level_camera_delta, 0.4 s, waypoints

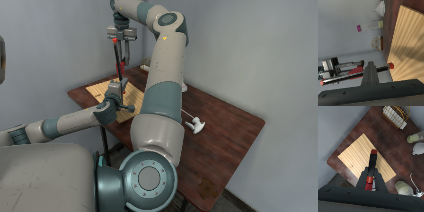R -152 376 849, 0 100 0, 99 0 -12, 23. L -136 437 773, 14 0 99, -2 100 1, 0. Base. Camera 565, 4 60 80, 100 -7 0

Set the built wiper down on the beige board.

R500499500500500500477 L429491510500500500501 B500500500
